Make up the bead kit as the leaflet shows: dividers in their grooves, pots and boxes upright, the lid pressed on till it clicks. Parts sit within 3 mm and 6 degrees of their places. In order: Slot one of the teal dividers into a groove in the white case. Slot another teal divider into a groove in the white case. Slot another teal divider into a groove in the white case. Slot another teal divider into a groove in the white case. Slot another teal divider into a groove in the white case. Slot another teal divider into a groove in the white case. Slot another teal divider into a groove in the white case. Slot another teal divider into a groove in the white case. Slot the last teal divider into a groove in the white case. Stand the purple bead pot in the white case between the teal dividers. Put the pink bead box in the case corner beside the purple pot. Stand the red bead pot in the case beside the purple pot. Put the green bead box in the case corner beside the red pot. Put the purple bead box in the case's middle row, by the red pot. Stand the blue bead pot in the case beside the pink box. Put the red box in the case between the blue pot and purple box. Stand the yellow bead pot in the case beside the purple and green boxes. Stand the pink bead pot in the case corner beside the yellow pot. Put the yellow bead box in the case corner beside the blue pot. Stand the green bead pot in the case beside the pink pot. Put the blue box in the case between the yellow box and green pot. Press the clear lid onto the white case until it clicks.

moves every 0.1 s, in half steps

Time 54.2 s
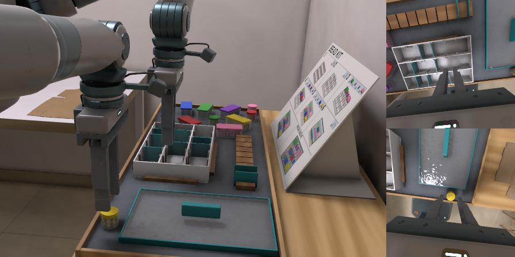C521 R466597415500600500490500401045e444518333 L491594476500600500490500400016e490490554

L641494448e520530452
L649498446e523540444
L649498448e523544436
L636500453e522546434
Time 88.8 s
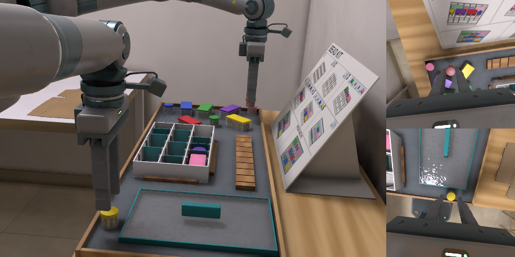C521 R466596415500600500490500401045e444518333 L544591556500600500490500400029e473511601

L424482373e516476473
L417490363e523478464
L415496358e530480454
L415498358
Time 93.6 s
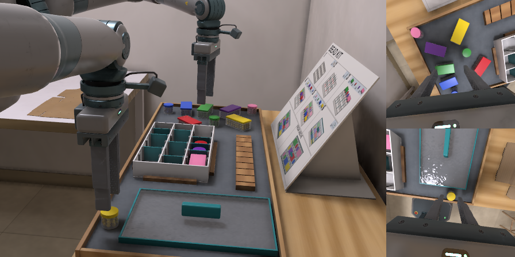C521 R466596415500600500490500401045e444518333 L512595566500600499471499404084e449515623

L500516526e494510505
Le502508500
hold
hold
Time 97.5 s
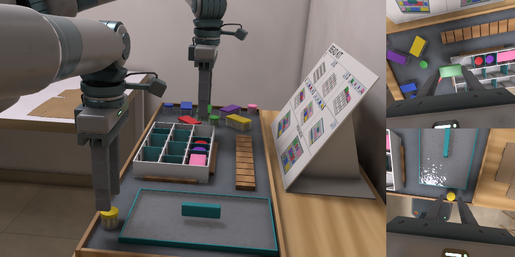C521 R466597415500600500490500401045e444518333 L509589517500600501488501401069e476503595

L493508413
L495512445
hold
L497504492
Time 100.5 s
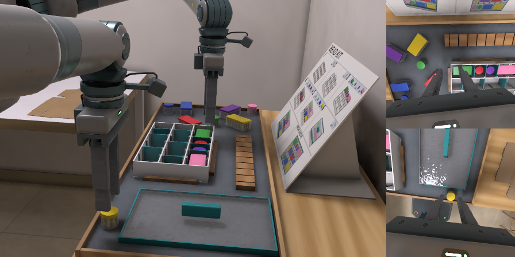C521 R466597415500600500490500401045e444518333 L514593521500600500507500400050e478506594

L549496633500432500500
L549498639500426500500
L551498639500426498500
L551500639502426498500e456512548
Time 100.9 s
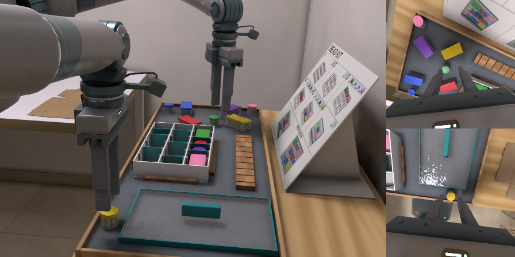C521 R466597415500600500490500401045e444518333 L523593545500600499549499413050e468508606

L549500635502430498500
L544504622502440500500
L536506603502456500500
L524514572502474500500
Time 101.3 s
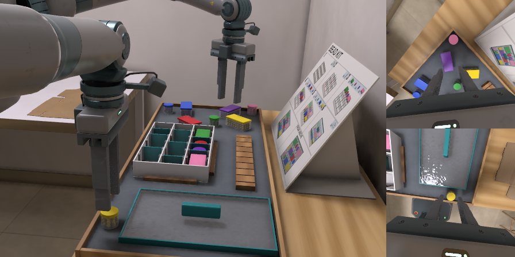C521 R466597415500600500490500401045e444518333 L530594565499600499575500434050e462510612

L515518541502488498500
L506514519
hold
hold
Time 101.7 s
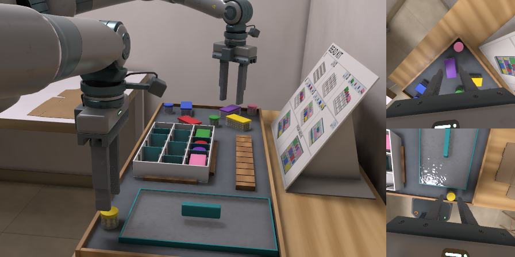C521 R466597415500600500490500401045e444518333 L532597569500600500577500436050e461512614

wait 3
L498496496
L496496496
hold
hold
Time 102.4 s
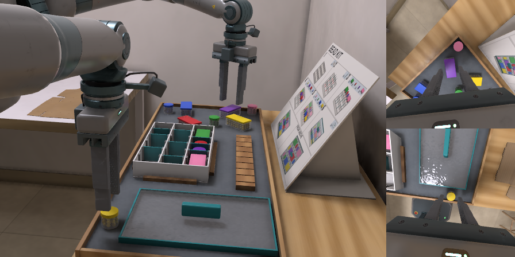C521 R466597415500600500490500401045e444518333 L532597569500600500577500436050e461512614

hold
L498512500
L498526500500502500500
L498536500
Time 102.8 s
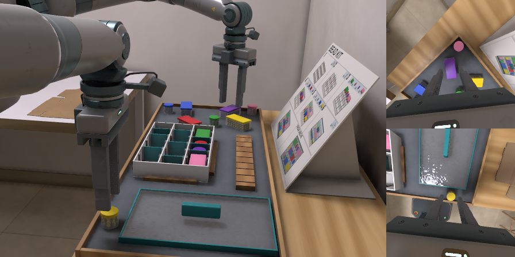C521 R466597415500600500490500401045e444518333 L532599569500600500577500436050e461513614

L498532498
L498520498
L496508498500500500460
L498498500500500500460
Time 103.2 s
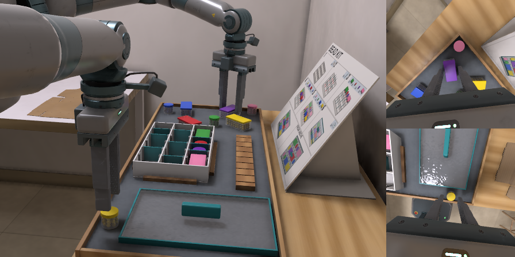C521 R466597415500600500490500401045e444518333 L532603568500600500576500435035e462515613

L498496500500500500460
L498496500500500500490
L498498498500500500490
L498498498500500500490
L498494498
L498484500e502488496
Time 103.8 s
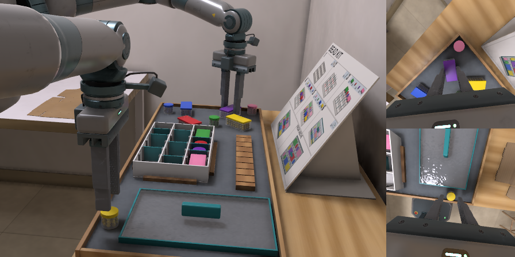C521 R466597415500600500490500401045e444518333 L532603568500600500576500435035e462515613

L498468500
L496446496
L491430487500498500500
L477430460500492500500
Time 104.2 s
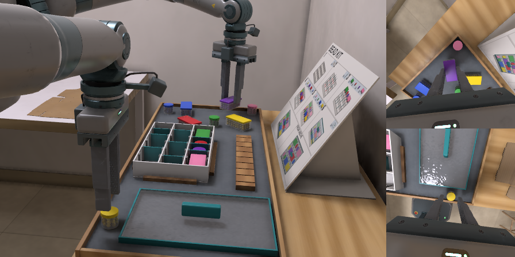C521 R466597415500600500490500401045e444518333 L531594567500600500577500436035e461511613

L460444428500484500500
L443464395500474500500e518468475
L430480372500468500500
L423490359500462500500
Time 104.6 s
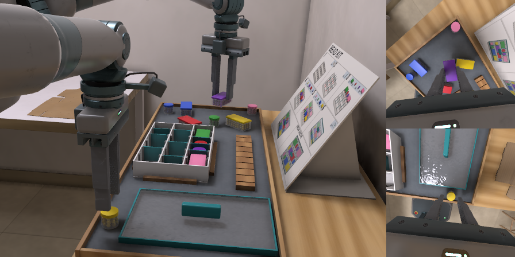C521 R466597415500600500490500401045e444518333 L522589550501600501586500448035e463506611

L422496355500460502500
L422498355498460502500e554472434
L422500355498460502500e556468426
L420498355498460500500e559466415
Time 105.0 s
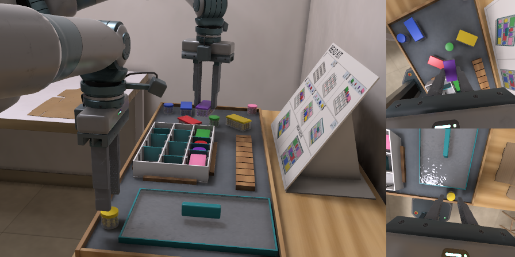C521 R466597415500600500490500401045e444518333 L509589526500600501595500470035e471501601

L422498357498460500500e560468407
L427500367498466500500e558474403
L437504384498476502500e552482404
L453510416498486502500e538490429
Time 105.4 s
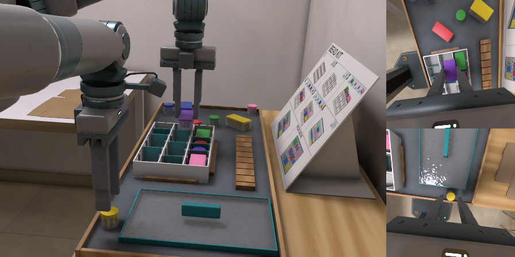C521 R466597415500600500490500401045e444518333 L497589504500600501599500488035e481496584

L470514447e526500452
L484510475e514506477
hold
hold
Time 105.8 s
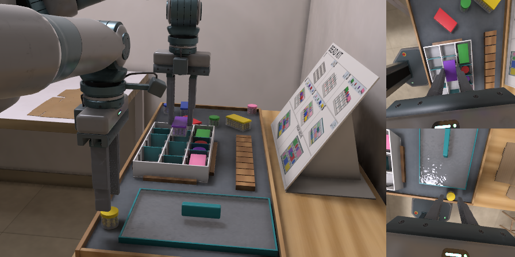C521 R466597415500600500490500401045e444518333 L495591499500600500599500490035e484496578

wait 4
L500500502
hold
hold
L498498502
hold
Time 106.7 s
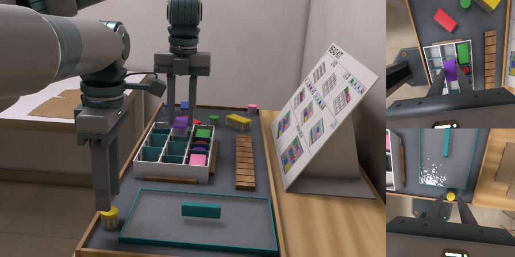C521 R466597415500600500490500401045e444518333 L495591499500600500599500490035e484496579

hold
L498514500
L498530500
L498540500
L498534500
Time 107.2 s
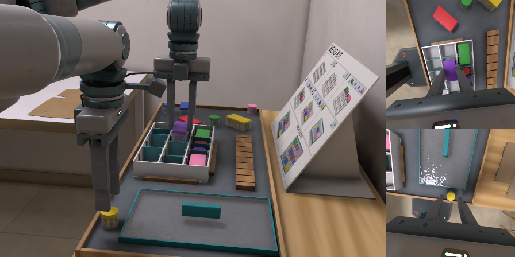C521 R466597415500600500490500401045e444518333 L495595499500600500599501490035e485498578

L498522500
L498508500500500498510
hold
hold
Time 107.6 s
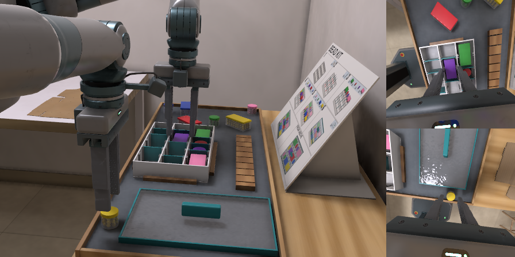C521 R466597415500600500490500401045e444518333 L495598499500600500599500490045e486500578

hold
hold
L498488502
L497476508
L494472530500504500500
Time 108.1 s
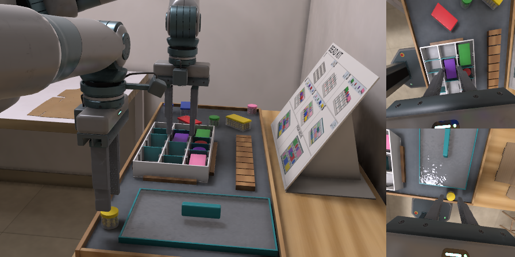C521 R466597415500600500490500401045e444518333 L495596499500600500599500490045e485499578

L489476557500512500500e467492557
L484486597500532500500e446504594
L479492627500550500500e426516620
L476496646500564500500e406530639
